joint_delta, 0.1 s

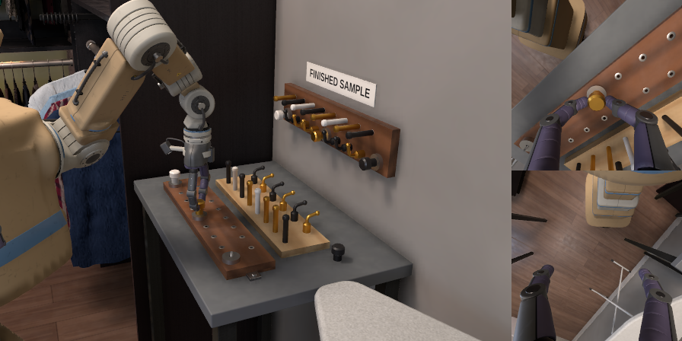R joints 161 5 -117 89 -77 68 75, 324 -122 1105, 0 0 -100, 0 100 0, 126, tips 0 -74 146, 0 74 147. L joints 143 -3 93 138 49 31 57, 174 482 920, 0 0 -100, -39 92 0, 21, tips 0 19 146, 0 -19 146. Torso joints 381. Base. Camera 919 -323 1423, -55 75 -36, 81 59 1

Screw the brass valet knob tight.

R500501500500500500500500 L495499492502509497228485t500479490i500530486 B500500500
